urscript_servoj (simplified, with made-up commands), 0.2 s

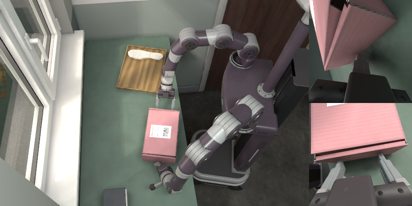R joints -11 63 18 86 -97 -38 21, 445 22 58, -2 61 -79, 100 3 -1, 80. L joints 48 76 21 65 -115 -58 -69, 442 359 25, 45 -65 -62, -36 50 -79, 0. Torso joints 808. Base. Camera 385 894 1541, 7 -52 -85, -99 -15 0
right: servoj([-0.1870, 1.0976, 0.3220, 1.5082, -1.6958, -0.6575, 0.3599])
right: rq_move(39)
left: servoj([0.8414, 1.3342, 0.3713, 1.1321, -2.0099, -1.0095, -1.2070])
left: rq_move(255)
set_torso([0.808])
set_base([0.000, 0.000, 0.0000])

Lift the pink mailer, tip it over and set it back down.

right: servoj([-0.1890, 1.0103, 0.3367, 1.5809, -1.6875, -0.6277, 0.3451])
left: servoj([0.8603, 1.3258, 0.3546, 1.1285, -2.0416, -1.0287, -1.1800])
left: rq_move(253)
set_base([0.000, 0.000, -0.0001])
